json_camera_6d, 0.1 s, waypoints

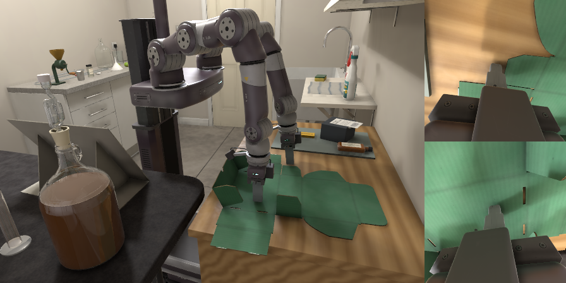R 141 172 857, 6 92 39, -28 39 -88, 0. L 300 75 1064, 17 91 36, -29 40 -87, 0. Base. Camera 519, -5 -92 -40
{"right": {"position": [0.141, 0.172, 0.857], "rotation": [0.957, 0.059, -0.283, -0.283, 0.385, -0.878], "gripper": 0.000}, "left": {"position": [0.300, 0.075, 1.064], "rotation": [0.942, -0.046, -0.332, -0.287, 0.401, -0.870], "gripper": 0.000}, "base": [0.000, 0.000, 0.000]}

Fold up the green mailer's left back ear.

{"right": {"position": [0.140, 0.178, 0.860], "rotation": [0.960, 0.056, -0.273, -0.273, 0.389, -0.880], "gripper": 0.000}, "left": {"position": [0.298, 0.081, 1.057], "rotation": [0.942, -0.049, -0.332, -0.286, 0.397, -0.872], "gripper": 0.000}, "base": [0.000, 0.000, -0.001]}
